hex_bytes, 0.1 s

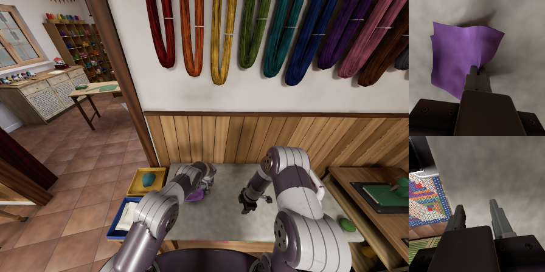R 217 766 333, -7 100 3, 0 -3 100, 45. L -4 849 503, -17 98 13, 98 18 -9, 3. Base. Camera 1781, 0 63 78, 100 -1 0

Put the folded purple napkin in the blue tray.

80080080080080080085D7F87BF7907F97F67E1F45800800800
